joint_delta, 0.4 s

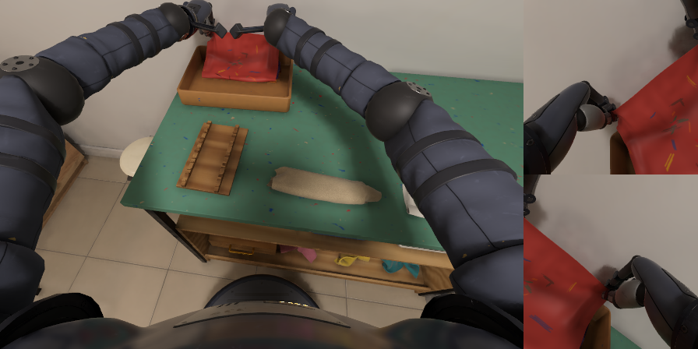R joints 78 2 -73 43 12 -48 60, 840 -40 893, 52 -9 -85, 86 1 52, 0, tips 17 40 125, 21 52 126, 8 49 126, -12 47 121, -28 48 110. L joints 87 19 -97 44 47 -22 46, 861 161 893, 52 -2 -85, -83 20 -52, 0, tips 15 -47 124, 22 -55 127, 3 -45 124, -12 -46 122, -28 -49 109. Torso joints 562. Base. Head 0 58. Camera 119 0 1259, 53 0 -85, 0 -100 0

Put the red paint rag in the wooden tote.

R489519483543530470505501t502536482i499480491m497489494r500501500l500500500 L493521495540514473497500t504469484i496526488m502507496l500499500 T501 B500500500 E501500
